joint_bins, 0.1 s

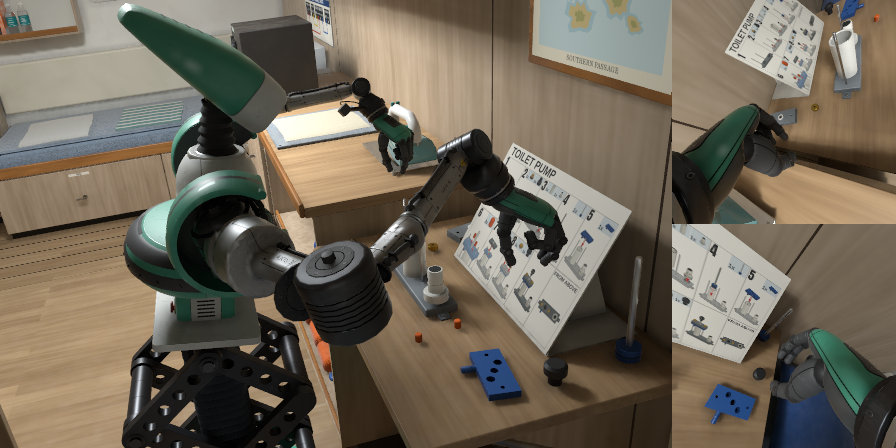R joints 115 71 -91 118 70 -80 58, 516 -275 1038, 0 0 -100, 98 -18 0, 36, tips 15 21 125, 24 72 125, 6 72 126, -10 40 66, -21 39 60. L joints 92 84 -77 96 114 -67 -42, 492 379 974, -1 0 -100, -64 77 0, 11, tips 15 -28 124, 15 -66 126, 6 -44 74, -10 -40 66, -22 -39 60. Torso joints 221. Base. Camera 65 -1103 1550, 15 89 -42, 97 -21 -10

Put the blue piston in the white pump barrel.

126 118 129 111 128 131 122 82 128 129 127 128 130 128 128 129 127 128 128 128 128 128 128 128 128 128 128 128 128 128 31 128 128 128 128 128 128 128 128 128 128 128 128 128 128 128 128 128 128 128
